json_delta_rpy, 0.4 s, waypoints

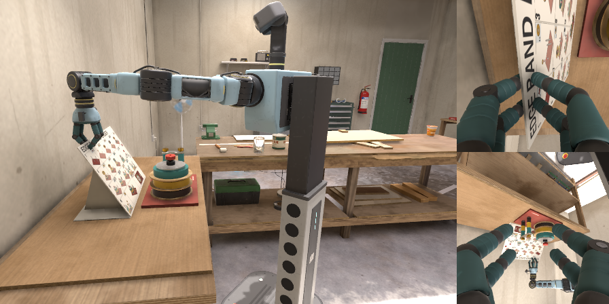R 388 -333 1167, 7 67 -74, -99 11 0, 46, tips 19 -31 131, 19 31 131, -19 30 131, -19 -31 131. L 489 556 1086, -1 -1 -100, -72 -69 1, 0, tips 19 4 129, 19 -9 131, -19 -7 131, -19 7 130. Base. Camera -480 1018 1322, 58 -77 -26, -80 -60 2

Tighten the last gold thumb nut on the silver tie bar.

{"right": {"position": {"x": 0.0, "y": 0.1, "z": 0.0}, "thumb": {"thumb_x": 0.0, "thumb_y": 0.2, "thumb_z": 0.0}, "index": {"index_x": 0.0, "index_y": -0.1, "index_z": 0.1}, "middle": {"middle_x": 0.0, "middle_y": -0.3, "middle_z": -0.4}, "ring": {"ring_x": 0.0, "ring_y": 0.1, "ring_z": 0.1}}, "left": {"position": {"x": -61.1, "y": 58.3, "z": 0.0}, "rotation": {"roll": 0.3, "pitch": -0.2, "yaw": -0.4}, "thumb": {"thumb_x": -0.2, "thumb_y": -23.7, "thumb_z": -15.0}, "index": {"index_x": 0.0, "index_y": 39.7, "index_z": -31.9}, "middle": {"middle_x": 0.0, "middle_y": 38.3, "middle_z": -31.0}, "ring": {"ring_x": 0.0, "ring_y": -35.9, "ring_z": -28.9}}}
